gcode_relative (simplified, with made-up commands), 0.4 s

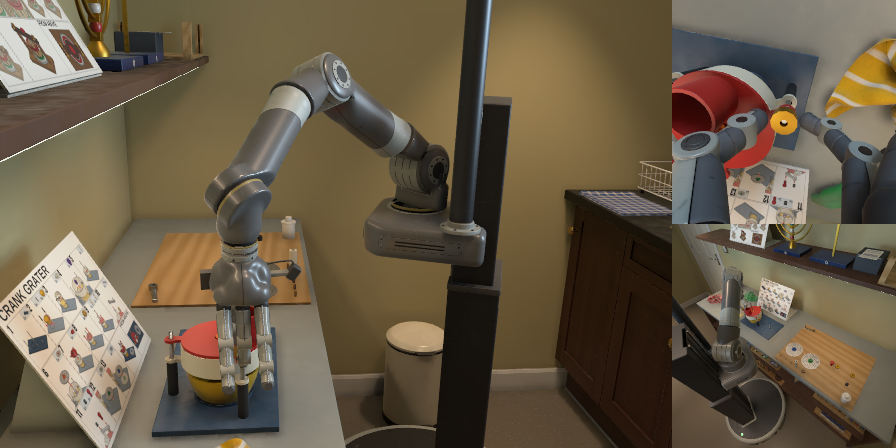R 271 614 153, 4 -10 -99, -47 88 -11, 35, tips 0 -30 176, 30 124 158, 0 28 178, -30 122 159. Base. Camera -135 1534 672, 24 -93 -28, -96 -26 3

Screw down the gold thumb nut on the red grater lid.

G91 G1 X0.1 Y0.2 Z-0.2 A0.1 B5.1 C43.1 S34.7
M100 (index) 0.0 -1.9 1.0
M100 (ring) 0.0 1.2 -1.3
